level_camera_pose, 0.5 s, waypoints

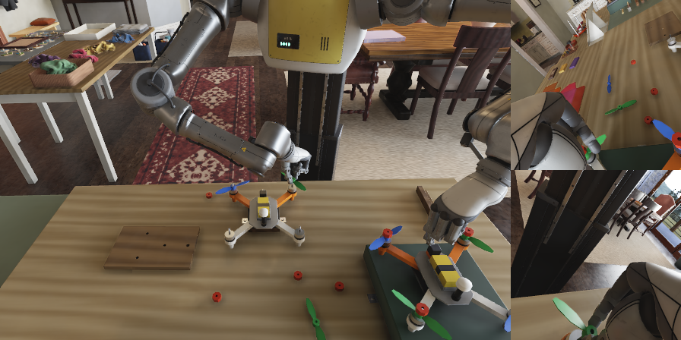R 105 619 791, 2 100 1, 72 -2 69, 3, tips 16 37 134, 17 63 136, 7 49 68, -12 47 60. L 362 496 432, 0 100 0, 88 0 47, 15, tips 15 -29 134, 16 -72 136, 7 -47 80, -11 -43 71. Base. Camera 1532, -2 59 80, 100 3 0
R526655448502600501572498569003t500500500i500500500m500500500r500500500 L590624358500600500588500547015t500500500i500500500m500500500r500500500 B500500500

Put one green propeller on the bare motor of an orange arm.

R526657448502600501572498570000t501512497i502488496 L590624358500600500588500547014i500501500m500500499
